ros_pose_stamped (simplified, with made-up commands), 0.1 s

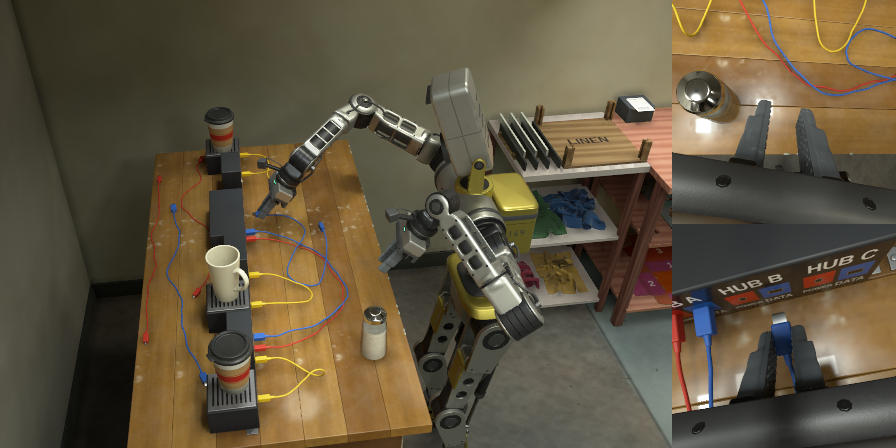R 613 -145 1146, 58 0 -81, 0 -100 -1, 15. L 345 297 1300, 57 -9 -82, -17 -99 -1, 24. Base. Camera 633 1548 2411, -11 -78 -61, -99 14 0
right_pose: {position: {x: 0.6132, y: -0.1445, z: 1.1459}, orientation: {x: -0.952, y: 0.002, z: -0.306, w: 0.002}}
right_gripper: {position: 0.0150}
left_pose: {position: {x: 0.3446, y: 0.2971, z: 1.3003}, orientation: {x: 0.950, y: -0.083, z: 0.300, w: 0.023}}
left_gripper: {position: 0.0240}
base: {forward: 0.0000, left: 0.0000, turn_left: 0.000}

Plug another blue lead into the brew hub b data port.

right_pose: {position: {x: 0.6174, y: -0.1443, z: 1.1420}, orientation: {x: -0.951, y: 0.000, z: -0.309, w: 0.003}}
right_gripper: {position: 0.0004}
left_pose: {position: {x: 0.3444, y: 0.2972, z: 1.3005}, orientation: {x: 0.950, y: -0.083, z: 0.300, w: 0.024}}
